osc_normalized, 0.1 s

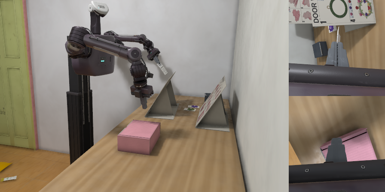R 573 -250 157, 3 31 -95, 99 -10 0, 0. L 302 506 317, 65 -34 -68, -71 4 -70, 0. Base. Camera 1144 -1353 503, -45 86 -23, 89 47 2

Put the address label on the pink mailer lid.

[0.000, 0.000, 0.000, 0.000, 0.000, 0.000, 1.00, 0.000, 0.000, 0.000, 0.000, 0.000, 0.000, 1.00, -0.008, -0.132, 0.027]
